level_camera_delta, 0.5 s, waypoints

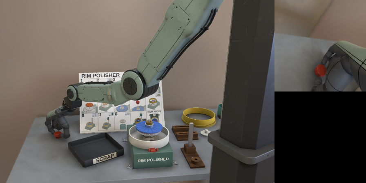R -348 637 1194, 0 100 0, -80 0 60, 27, tips 22 24 129, 22 88 131, 8 53 89, -13 48 80. Base. Camera 643, 0 34 94, 100 -1 0

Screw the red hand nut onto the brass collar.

R500500500500500500493t500505500i500495500m500500500r500500500 B500500500
